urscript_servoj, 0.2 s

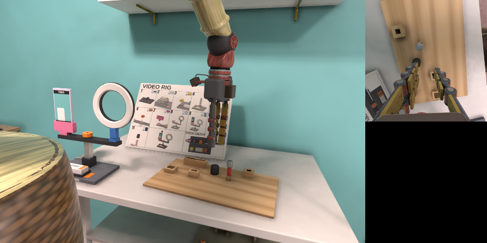R joints 29 24 33 83 1 41 76, 558 -287 934, -1 1 -100, -97 26 1, 32. Torso joints 279. Camera -148 -388 1142, 94 27 -22, 28 -96 3
servoj([0.5031, 0.4174, 0.5734, 1.4458, 0.0091, 0.7153, 1.3255])
rq_move(193)
set_torso([0.279])

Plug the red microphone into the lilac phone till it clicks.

servoj([0.5593, 0.4851, 0.5688, 1.3881, -0.0032, 0.7020, 1.2775])
